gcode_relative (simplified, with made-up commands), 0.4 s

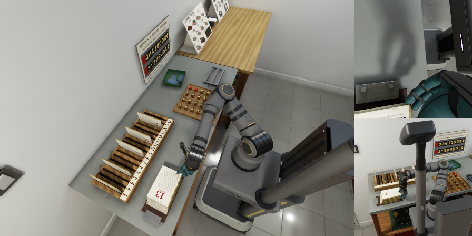R 326 218 80, 55 46 -70, -56 -42 -72, 22, tips 13 23 104, 18 57 105, 4 57 105. Base. Camera 206 451 887, 28 -52 -81, -90 -43 -4

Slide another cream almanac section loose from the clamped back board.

G91 G1 X-2.1 Y5.4 Z0.8 A-10.7 B-8.4 C0.8 S21.3
